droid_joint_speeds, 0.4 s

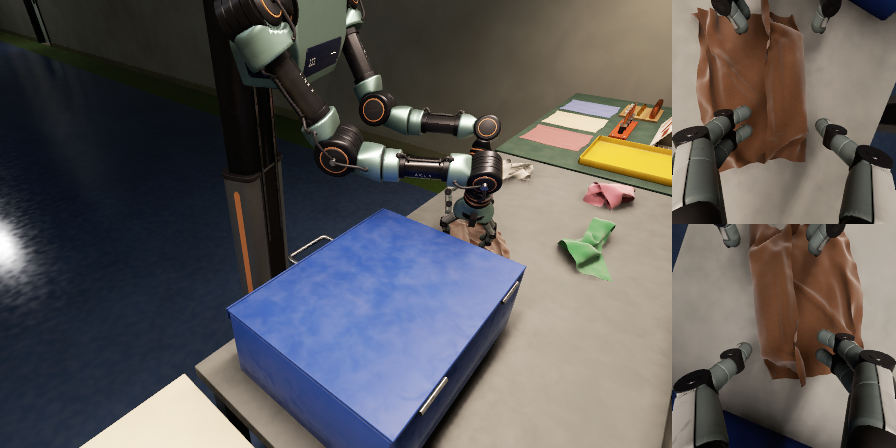R joints 25 -11 67 11 -93 2, 539 -64 889, -4 36 -93, 100 6 -2, 72, tips 0 -45 146, 12 44 147, -12 44 147. L joints 24 -10 68 16 -94 8, 527 59 891, -7 -42 -91, -100 -3 9, 71, tips 0 44 146, 12 -43 147, -12 -44 146. Torso joints 849. Base. Camera 517 -967 1458, -29 79 -54, 94 35 0

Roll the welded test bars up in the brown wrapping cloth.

[-0.06, 0.00, 0.00, 0.03, 0.03, -0.03, 0.43, 0.000, 0.000, 0.000, 0.000, 0.000, 0.000, 0.000, 0.000, 0.000, -0.08, 0.00, 0.03, 0.03, 0.05, 0.01, 0.44, 0.000, 0.000, 0.000, 0.000, 0.000, 0.000, 0.000, 0.000, 0.000, 0.000, 0.000, 0.000, 0.000]
